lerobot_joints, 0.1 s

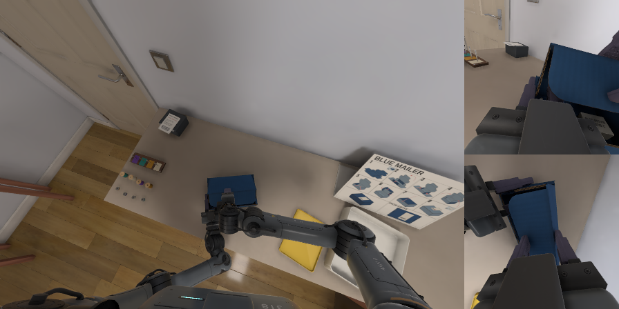R joints 28 22 -89 108 -5 -81 -5, 314 32 1053, 46 9 -88, 87 16 47, 53. L joints -9 -2 -62 45 84 15 47, 320 121 984, 97 23 -5, 24 -97 4, 26. Torso joints 733. Base. Head 5 69. Camera 216 5 1840, 36 3 -93, 9 -100 0
{"right_j1.pos": 28.1, "right_j2.pos": 22.0, "right_j3.pos": -89.3, "right_j4.pos": 107.9, "right_j5.pos": -5.1, "right_j6.pos": -80.9, "right_j7.pos": -4.9, "right_grip.pos": 57, "left_j1.pos": -9.4, "left_j2.pos": -2.1, "left_j3.pos": -61.5, "left_j4.pos": 45.4, "left_j5.pos": 83.8, "left_j6.pos": 15.2, "left_j7.pos": 47.2, "left_grip.pos": 28, "t1.pos": 733.2, "forward.pos": 0.0, "left.pos": 0.0, "turn_left.pos": 0.0, "pan.pos": 5.1, "tilt.pos": 68.7}

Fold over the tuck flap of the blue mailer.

{"right_j1.pos": 28.2, "right_j2.pos": 22.0, "right_j3.pos": -89.6, "right_j4.pos": 107.9, "right_j5.pos": -4.9, "right_j6.pos": -80.8, "right_j7.pos": -4.7, "right_grip.pos": 57, "left_j1.pos": -12.9, "left_j2.pos": -1.9, "left_j3.pos": -58.9, "left_j4.pos": 48.2, "left_j5.pos": 82.7, "left_j6.pos": 19.7, "left_j7.pos": 45.1, "left_grip.pos": 28, "t1.pos": 732.9, "forward.pos": 0.0, "left.pos": 0.0, "turn_left.pos": 0.0, "pan.pos": 5.3, "tilt.pos": 68.7}
